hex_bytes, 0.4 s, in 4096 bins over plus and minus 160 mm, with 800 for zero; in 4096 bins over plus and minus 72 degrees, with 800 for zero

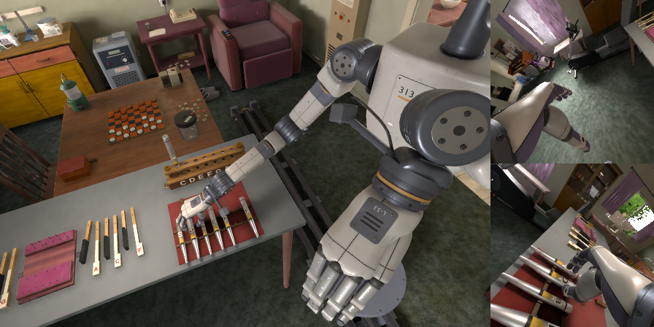R -293 944 557, -23 97 -8, -92 -25 -31, 32, tips 15 24 125, 24 70 125, 6 70 125, -10 40 66, -21 40 59. L 91 400 161, 0 100 0, 74 0 67, 96, tips 15 12 123, 21 -106 124, 4 -106 125, -13 -107 122, -28 -104 102. Base. Camera 1816, -7 74 67, 100 10 0

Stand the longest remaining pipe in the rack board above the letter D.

7FA7FB9508008067ECAB9800800800800800800800800800800800800800800800800800800800800800000800800800800800800800800800800800800800800800800800800
